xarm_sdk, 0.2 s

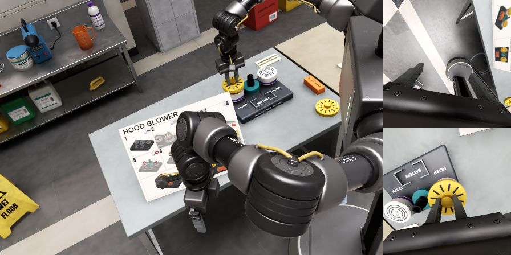R 534 -342 139, 0 0 -100, 86 51 0, 26. L 480 365 318, 0 0 -100, 0 -100 0, 110. Base. Camera 266 792 1100, 29 -64 -71, -96 -22 -19
right.set_servo_cartesian([533.8, -341.6, 138.9, -179.9, 0.0, 120.5])
right.set_gripper_position(202)
left.set_servo_cartesian([480.2, 365.4, 318.4, 180.0, 0.0, 0.0])
left.set_gripper_position(850)
base.move(0.0, 0.0, 0.0)

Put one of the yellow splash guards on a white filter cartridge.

right.set_servo_cartesian([534.3, -340.6, 128.7, -179.9, 0.0, 122.2])
right.set_gripper_position(1)
left.set_servo_cartesian([480.1, 365.4, 318.4, 180.0, 0.0, 0.0])
base.move(0.1, 0.0, 0.0)
